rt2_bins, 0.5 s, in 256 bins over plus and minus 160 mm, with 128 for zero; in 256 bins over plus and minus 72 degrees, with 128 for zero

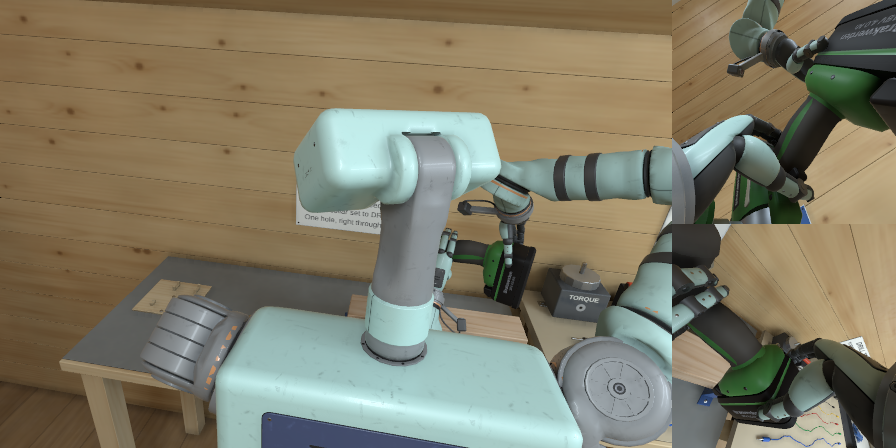R 474 -235 371, -8 -19 -98, 92 -40 0, 70, tips 12 4 106, 18 87 104, 7 87 106. L 528 -122 338, 96 -27 9, 9 -4 -100, 62, tips 12 0 105, 17 -74 107, 4 -75 104. Base. Camera -323 19 776, 89 12 -43, 16 -99 5

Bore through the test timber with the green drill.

0 128 128 150 128 128 128 80 128 128 128 128 128 128 128 128 128 128 128 150 128 128 128 107 128 128 128 128 128 128 128 128 128 128 128 128
